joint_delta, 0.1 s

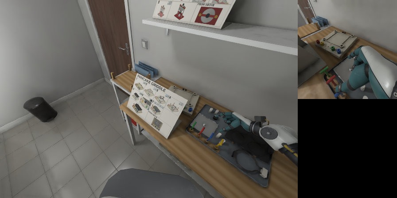R joints -11 67 109 88 -37 27, 448 -351 1022, 8 67 -74, 99 -12 0, 60, tips 15 -4 125, 15 97 125, 6 44 74, -10 40 66, -21 39 60. Torso joints 452. Base. Head 7 46. Camera 70 5 1556, 69 9 -72, 13 -99 0

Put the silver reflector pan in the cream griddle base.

R585404409486413420485t500511500i500488500m500500501r500500500l500500500 B500500500
